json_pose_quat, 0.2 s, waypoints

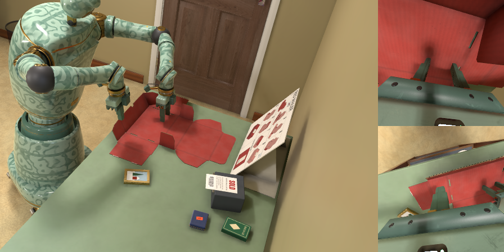R 487 -164 868, 11 13 -98, -1 99 13, 0. L 598 60 776, 9 -1 -100, 0 100 0, 51. Base. Camera 1063 -1344 1830, -19 78 -59, 93 34 15
{"right": {"position": [0.487, -0.164, 0.868], "rotation": [0.057, -0.001, 0.996, 0.066], "gripper": 0.000}, "left": {"position": [0.598, 0.060, 0.776], "rotation": [0.047, 0.001, 0.999, -0.002], "gripper": 0.051}, "base": [0.000, 0.000, 0.000]}

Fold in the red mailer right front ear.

{"right": {"position": [0.439, -0.167, 0.853], "rotation": [0.084, -0.005, 0.994, 0.066]}, "left": {"position": [0.598, 0.060, 0.767], "rotation": [0.046, 0.000, 0.999, -0.006], "gripper": 0.050}}
